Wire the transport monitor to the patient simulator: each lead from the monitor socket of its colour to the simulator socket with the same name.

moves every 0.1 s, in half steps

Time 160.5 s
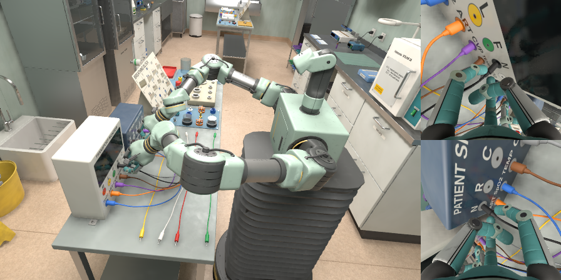C535 R435662468436576498574562475024t500528602i514508646m486508647e509598528 L433662430433572517426433493024t500471603i514492647m486492647e504600359

R536462516502512499500e513462502 L538464481497486499500
R552448533503526498500 L553450468497470499500
R559448545505536497500 L557452459496456497500
R552460556507548496500 L549462452495444496500
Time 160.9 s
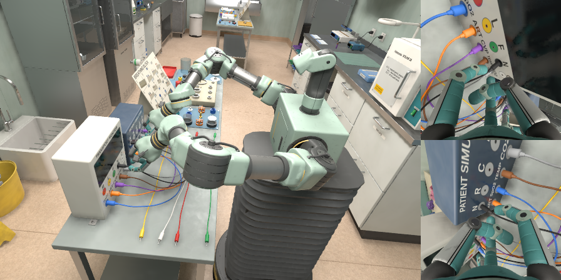C535 R442655473436577508571562467024t500529602i514508646m486508647e512590528 L440656425432573506427433483024t500471603i514492647m486492647e506593358

R542474564507552496500 L536474450494436494500
R532488567507556496500 L527486451493434495500
R529494569507556496500 L524492448493432495500e495466557
R529496569510558497500 L524496448493434495500
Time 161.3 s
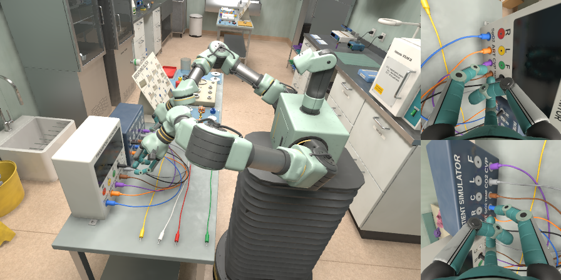C535 R449652485444577530559562448024t500528603i514508646m486508647e514584526 L445653415437574478437434459024t500472603i514492647m486492647e507585366

R529502569510556497500 L524500448493432495500
R530510570510556497500 L525510445493432495500
R529520573507556496500 L524518444493432495500
R531532577507556496500 L524530441494434494500
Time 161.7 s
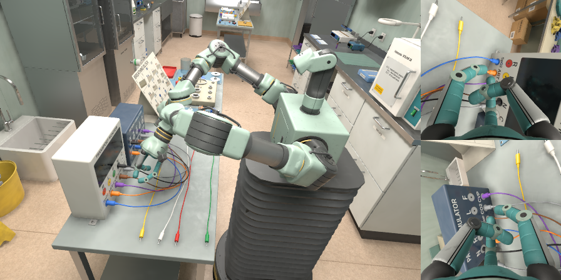C535 R454654498460576551540564434024t500529602i514508646m486508647e513582523 L450654405454575452456434439024t500471603i514492647m486492647e505583374

R531538577507556496500 L523536442494434494500
R530548575509554495500 L523548442493436495500
R527556570509552495500 L522556444493440495500
R522570556507546496500 L518568454494446497500
